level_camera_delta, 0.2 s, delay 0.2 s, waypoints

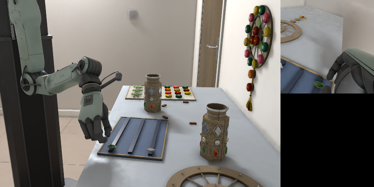R -109 393 783, 32 95 -4, -16 1 -99, 6, tips 22 38 128, 24 75 131, 8 52 89, -13 48 80. Camera 431, 0 29 96, 100 -1 0

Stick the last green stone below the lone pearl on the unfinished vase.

R515510495500500501501t501500500m500500500r500500500
